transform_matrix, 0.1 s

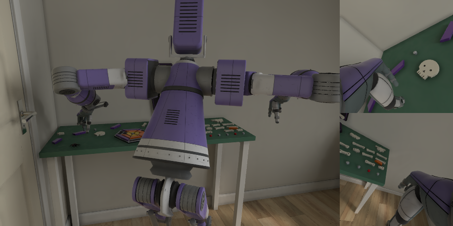R 360 -406 161, 0 0 -100, 98 18 0, 72, tips 15 -12 123, 15 106 124, 6 44 74, -10 40 66. L 158 585 58, -10 5 -99, -53 -85 1, 16, tips 15 -24 124, 15 -67 125, 7 -43 74, -10 -40 66. Base. Camera -866 -209 469, 93 27 -25, 28 -96 1
right matrix: -0.175 0.985 0.002 0.360 0.985 0.175 0.000 -0.406 -0.001 0.002 -1.000 0.161; gripper: 0.072; thumb: 0.015 -0.012 0.123; index: 0.015 0.106 0.124; middle: 0.006 0.044 0.074; ring: -0.010 0.040 0.066
left matrix: 0.841 -0.533 -0.096 0.158 -0.530 -0.846 0.052 0.585 -0.109 0.007 -0.994 0.058; gripper: 0.016; thumb: 0.015 -0.024 0.124; index: 0.015 -0.067 0.125; middle: 0.007 -0.043 0.074; ring: -0.010 -0.040 0.066
base: 0.000 0.000 0.000

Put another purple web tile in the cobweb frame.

right middle: 0.006 0.043 0.075
left matrix: 0.960 -0.245 -0.139 0.120 -0.242 -0.970 0.036 0.640 -0.143 -0.001 -0.990 0.057; gripper: 0.017; thumb: 0.014 -0.024 0.124; index: 0.015 -0.069 0.125
